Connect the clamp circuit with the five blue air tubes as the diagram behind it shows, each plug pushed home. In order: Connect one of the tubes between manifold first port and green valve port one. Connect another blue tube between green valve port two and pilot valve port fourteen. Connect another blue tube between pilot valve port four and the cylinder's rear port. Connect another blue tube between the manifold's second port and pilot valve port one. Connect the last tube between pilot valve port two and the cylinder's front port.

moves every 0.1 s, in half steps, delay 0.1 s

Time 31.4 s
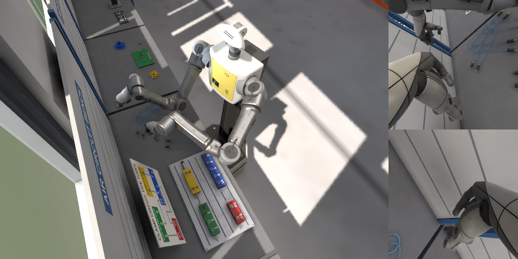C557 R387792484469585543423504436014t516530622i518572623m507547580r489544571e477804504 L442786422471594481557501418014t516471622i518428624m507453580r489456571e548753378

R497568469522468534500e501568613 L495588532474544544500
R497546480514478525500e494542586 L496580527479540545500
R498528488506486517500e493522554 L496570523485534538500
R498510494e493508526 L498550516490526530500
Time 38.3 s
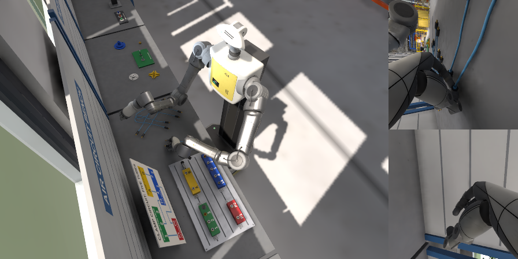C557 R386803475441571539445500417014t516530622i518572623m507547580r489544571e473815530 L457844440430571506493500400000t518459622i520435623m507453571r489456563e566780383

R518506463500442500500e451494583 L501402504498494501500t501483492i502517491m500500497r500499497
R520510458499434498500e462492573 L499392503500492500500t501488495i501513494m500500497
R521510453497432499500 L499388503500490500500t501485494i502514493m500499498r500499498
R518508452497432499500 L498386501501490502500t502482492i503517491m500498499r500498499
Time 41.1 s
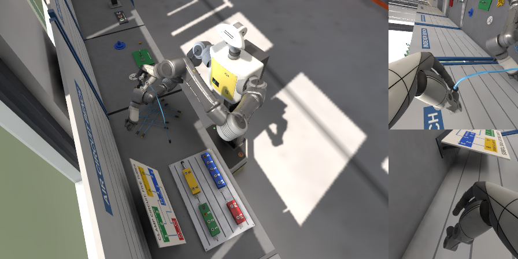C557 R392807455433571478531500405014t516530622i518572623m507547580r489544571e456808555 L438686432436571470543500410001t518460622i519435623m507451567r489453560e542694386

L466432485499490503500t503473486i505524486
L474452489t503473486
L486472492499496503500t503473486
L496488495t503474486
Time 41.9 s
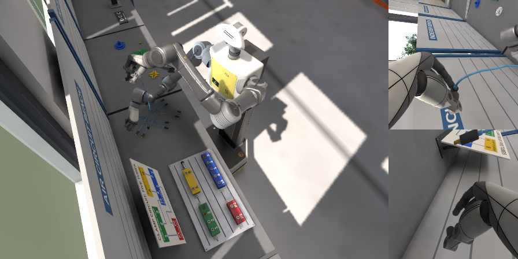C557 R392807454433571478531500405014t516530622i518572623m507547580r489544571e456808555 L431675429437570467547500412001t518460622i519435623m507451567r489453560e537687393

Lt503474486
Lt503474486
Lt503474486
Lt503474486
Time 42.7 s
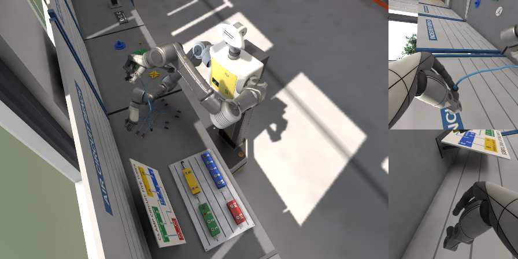C557 R392807454433571478531500405014t516530622i518572623m507547580r489544571e456808555 L431675429437570467547500412001t518460622i519435623m507451567r489453560e537687393

Lt503474486
Lt503474486
Lt503474486
Lt503474486
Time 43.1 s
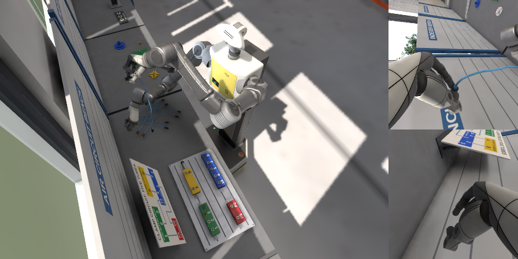C557 R392807454433571478531500405014t516530622i518572623m507547580r489544571e456808555 L431675429437570467547500412001t518460622i519435623m507451567r489453560e537687393

Lt503474486
Lt503474486 B497503496
Lt503474486 B488510487
Lt503474486 B476520475
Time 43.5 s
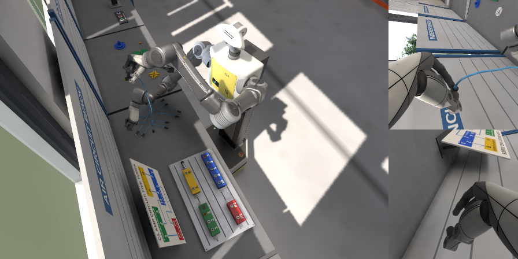C557 R393808457433571479530500404014t516530622i518572623m507547580r489544571e458808556 L430676431437571468546500411001t518460622i519435623m507451567r489453560e537687393

Lt503474486 B465529464
R514488503499500503500 L523490504t503479489i504519489 B458536457
Lt502484492i503514493m500500499r500499499 B455540453
Lt501488495i502510496 B456539453
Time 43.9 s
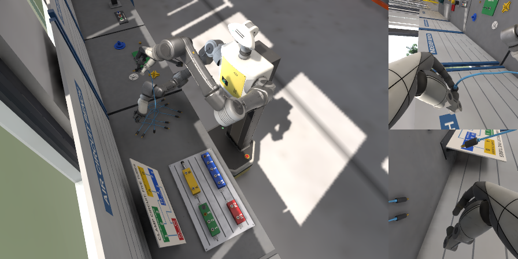C557 R409806477431571487518500402014t516530622i518572623m507547580r489544571e485808568 L445674447433570475535500406001t518460622i519435623m507451567r489453560e544687396

Lt501488495 B461534458
Lt501488495 B469527467
B480517478
hold
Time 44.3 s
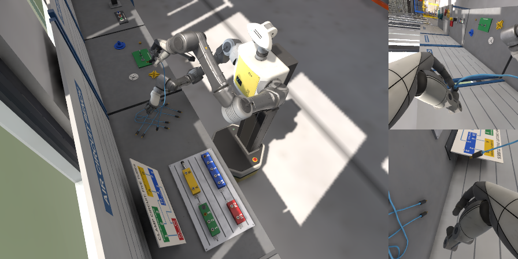C557 R423806492430571494508500400014t516530622i518572623m507547580r489544571e507808575 L455675458431570482526500403001t518460622i519435623m507451566r489453559e549687399

hold
hold
hold
L513494501500500500500
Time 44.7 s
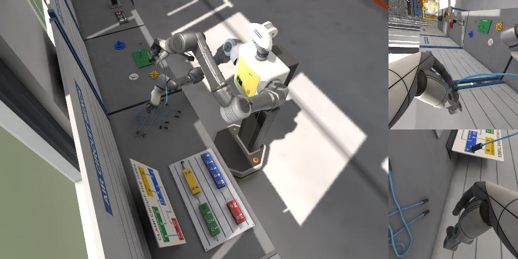C557 R421808492430571494508500400014t516530622i518572623m507547580r489544571e507808575 L453676459432571482526500403001t518460622i519435623m507451566r489453559e549687399

hold
hold
hold
hold
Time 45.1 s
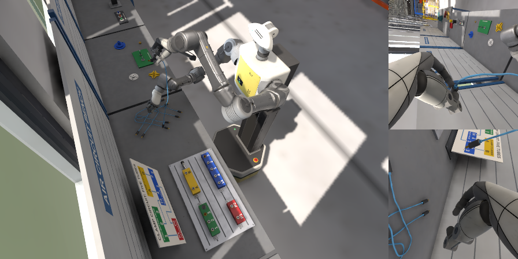C557 R423807492430571494508500400014t516530622i518572623m507547580r489544571e507808575 L455675459431571482526500403001t518460622i519435623m507451566r489453559e549687399

hold
hold
hold
hold
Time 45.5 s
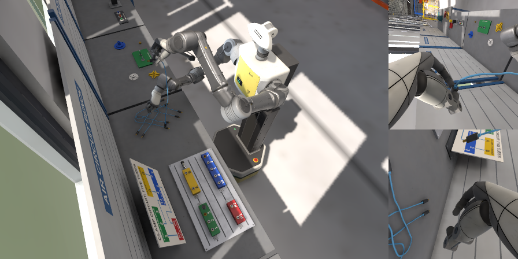C557 R422807492430571494508500400014t516530622i518572623m507547580r489544571e507808575 L454675459432571482526500403001t518460622i519435623m507451566r489453559e549687399

hold
hold
hold
hold
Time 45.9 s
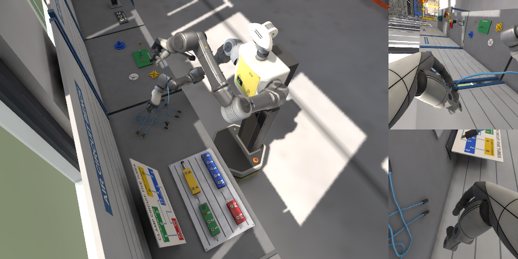C557 R422807492430571494508500400014t516530622i518572623m507547580r489544571e507808575 L454675459432571482526500403001t518460622i519435623m507451566r489453559e549687399

L502504499
L499510498
L492522497
L485534495
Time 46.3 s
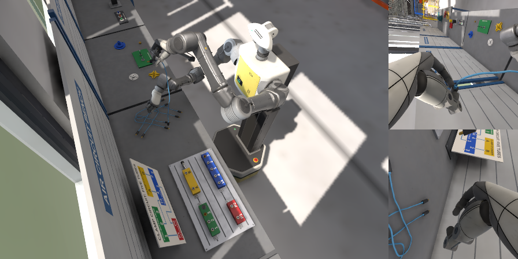C557 R422807492430571494508500400014t516530622i518572623m507547580r489544571e507808575 L453677459431571482526500403001t518460622i519435623m507451566r489453559e548689399

L480546493
L478550493
L477552492
L480552493
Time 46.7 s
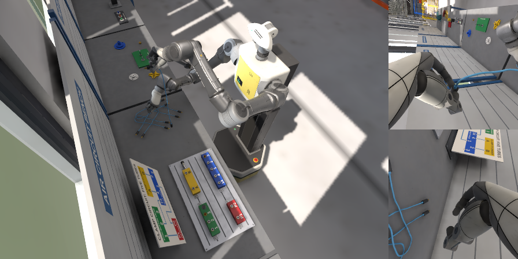C557 R422807492430571494508500400014t516530622i518572623m507547580r489544571e507808575 L448688457432571482526500403001t518460622i519435623m507451566r489453559e546695397

L482552492
L483554494
L481556495
L481556495e490532497
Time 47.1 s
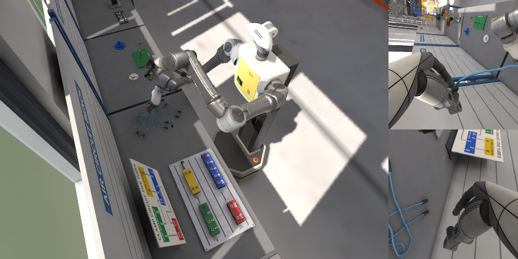C557 R422807492430571494508500400014t516530622i518572623m507547580r489544571e507808575 L443699456432571482526500403001t518460622i519435623m507451566r489453559e545703396

L483554496e492532497
L487556494e493534494
L488556496
L487556494
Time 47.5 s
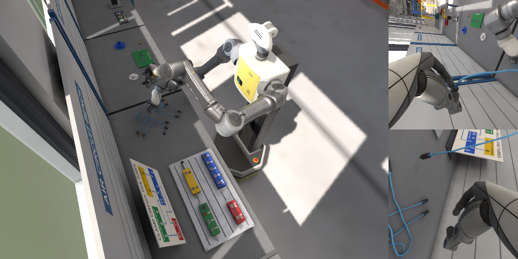C557 R422807492430571494508500400014t516530622i518572623m507547580r489544571e507808575 L439711455432571482526500403001t518460622i519435623m507451566r489453559e544709394

L490558495
L490558495
L492556497
L497554499
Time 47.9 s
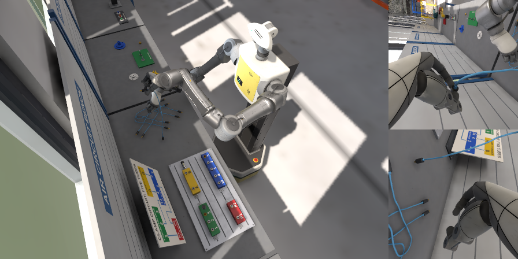C557 R422807492430571494508500400014t516530622i518572623m507547580r489544571e507808575 L436723454432571482526500403001t518460622i519435623m507451566r489453559e543717393

L506554500
L515552499
L532552499500502500500
L548556501500504500500
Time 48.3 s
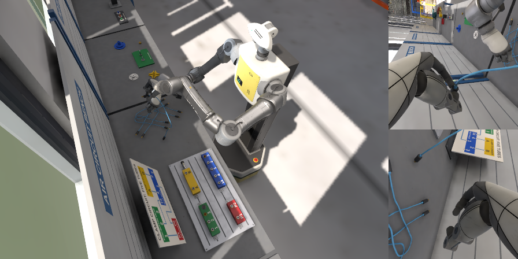C557 R422807492430571494508500400014t516530622i518572623m507547580r489544571e507808575 L439735454431571482525500403001t518460622i519435623m507451566r489453559e545724390

L566560500500508500500
L577564500500510500500t502485493i502513494m500500501r500501501e547540456
L584570500500514500500t502482491i502516492e552542456
L586574501502516499500t503480490i504518491
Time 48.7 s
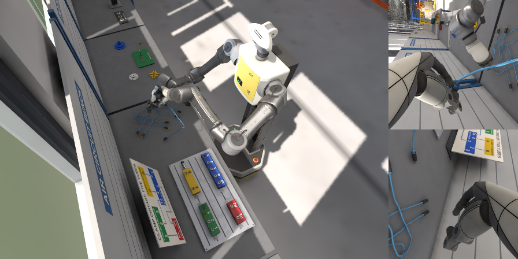C557 R422807492430571494508500400014t516530622i518572623m507547580r489544571e507808575 L453749454430570487519500402001t518460622i518435623m507451567r489453560e555734381

L587574503502516499500t503477488i504521489
L587578503499516498500t504475487i503523486
L585576504499516498500t503475488i498524485
L582578503499516498500t504475487
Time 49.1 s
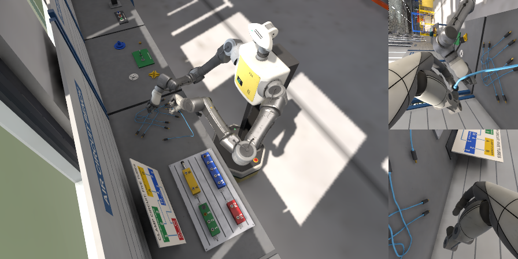C557 R422807492430571494508500400014t516530622i518572623m507547580r489544571e507808575 L471764455429570495508500400000t518459622i519435623m507451567r489454560e567744373

L583578504499516498500t504474486
L582578503499516498500t504474486
L583578504502516499500t504474486
L583578504502516499500t504474486
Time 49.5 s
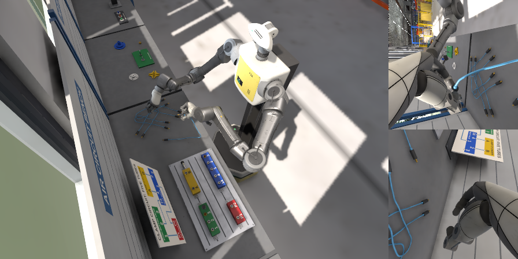C557 R422807492430571494508500400014t516530622i518572623m507547580r489544571e507808575 L487781456429570503496500400000t518459622i519435623m507451567r489454560e581753368

L583578504499516498500t504476488i504522488
R506498498 L581578503499516498500t503479490i503519490
R518502486 L581578505499516498500t503479490
R534506472500502500500 L579576506500514500500t503485493i503513494m500500499r500499499
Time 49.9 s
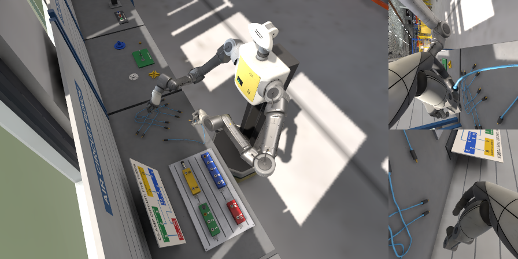C557 R423807492430571494508500400014t516530622i518572623m507547580r489544571e507808575 L502795457430570510487500401001t518460622i519435623m507451567r489454560e591758366

R555510453500504500500 L572568504500514500500t502488495i500510496
R574514435500506500500 L559556503500512500500
R586522422500506500500e549536432 L541538501499508498500t503487494i501512494m500500501
R590528416500506500500e557538426 L525524503t503488495i502510496r500501501
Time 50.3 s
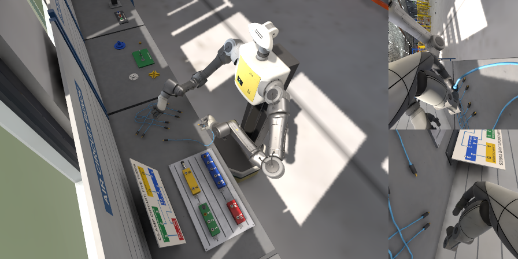C557 R437810479430571496505500400014t516530622i518572623m507547580r489544571e515814565 L516809457431570516477500403001t518460622i518434623m507451567r489453559e605762364

R587536415501506502500e551528437 L511510502499502498500
R580542420e532516460
R563546435500504500500e509504486
R546546452e503500492 L501498504500500500500
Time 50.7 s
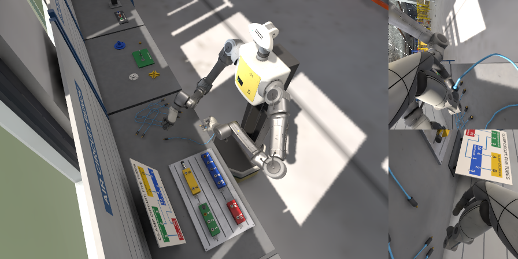C557 R453819462429571500501501400014t516530622i518572623m507547580r489544571e522819556 L518811457431571517476500403001t518460622i519434623m507451568r489454560e605762364

R525536471e499498498
R513524484e496498501
R503512497e493498505
Re494498502
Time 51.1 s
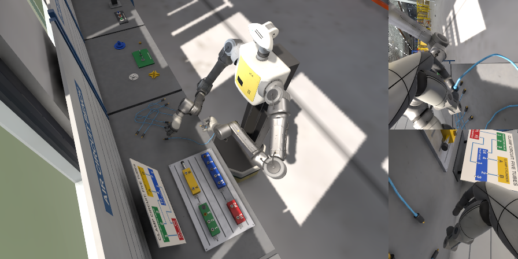C557 R456825457429571500500500400014t516530622i518572623m507547580r489544571e522818556 L518811457431571517476500403001t518460622i519434623m507451568r489454560e606762364

hold
hold
R505506502500498500500
R507516502500494500500
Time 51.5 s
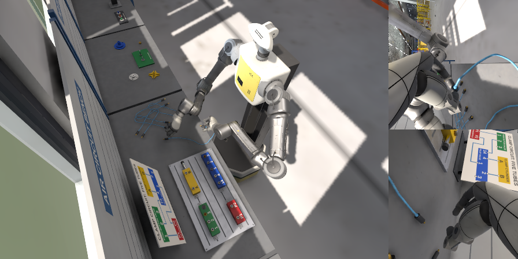C557 R457825457429571499501500400014t516530622i518572623m507547580r489544571e522818556 L518811457431571517476500403001t518460622i519434623m507451568r489454560e606762364

R511528502498486501500
R513536501498480501500
R512536504500480500500
R508528503500482500500
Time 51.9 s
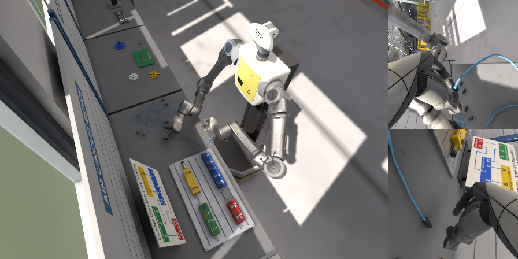C557 R459832457430571491513500401014t516530622i518572623m507547580r489544571e522819562 L518811457431571517476500403001t518460622i519434623m507451568r489454560e606762364

R505514502
R503504501
hold
hold
R497504503500498500500
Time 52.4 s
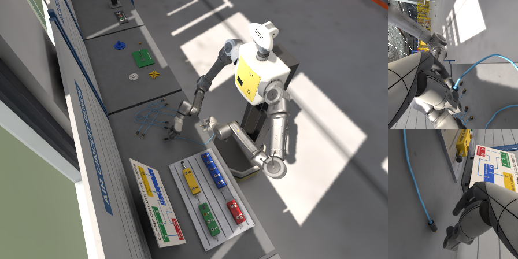C557 R460834456430570488517500401014t516530622i518572623m507547580r489544571e521818564 L518811457431571517476500403001t518460622i519434623m507451568r489454560e606762364

R492514501
R485530499
R480540499497498499500
R480544499
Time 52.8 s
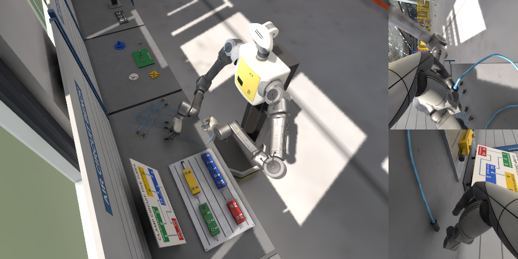C557 R457839456430571487518500402014t516530622i518572623m507547580r489544571e521818564 L518811457431571517476500403001t518460622i519434623m507451568r489454560e606762364

R483540500
R489532500
R492524501
R496516501
